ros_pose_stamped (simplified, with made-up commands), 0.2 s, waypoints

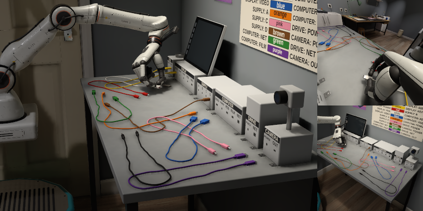R 684 -159 825, 21 -36 -91, -88 -47 -2, 1, tips 23 50 154, 28 81 157, 9 64 89, -14 60 80, -31 60 72. Base. Camera 262 -1905 1327, 23 92 -31, 97 -24 -1
pose: {position: {x: 0.6838, y: -0.1593, z: 0.8249}, orientation: {x: 0.835, y: -0.507, z: 0.190, w: 0.101}}
gripper: {position: 0.0005}
thumb: {thumb_x: 0.0227, thumb_y: 0.0504, thumb_z: 0.1544}
index: {index_x: 0.0279, index_y: 0.0809, index_z: 0.1573}
middle: {middle_x: 0.0090, middle_y: 0.0636, middle_z: 0.0891}
ring: {ring_x: -0.0140, ring_y: 0.0597, ring_z: 0.0797}
little: {little_x: -0.0312, little_y: 0.0597, little_z: 0.0721}
base: {forward: 0.0000, left: 0.0000, turn_left: 0.000}

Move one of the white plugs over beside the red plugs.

pose: {position: {x: 0.6811, y: -0.1922, z: 0.8044}, orientation: {x: 0.812, y: -0.542, z: 0.185, w: 0.114}}
gripper: {position: 0.0007}
thumb: {thumb_x: 0.0282, thumb_y: 0.0705, thumb_z: 0.1434}
index: {index_x: 0.0301, index_y: 0.0604, index_z: 0.1441}
middle: {middle_x: 0.0090, middle_y: 0.0639, middle_z: 0.0891}
ring: {ring_x: -0.0148, ring_y: 0.0614, ring_z: 0.0789}
little: {little_x: -0.0307, little_y: 0.0596, little_z: 0.0718}
base: {forward: 0.0003, left: 0.0000, turn_left: 0.000}
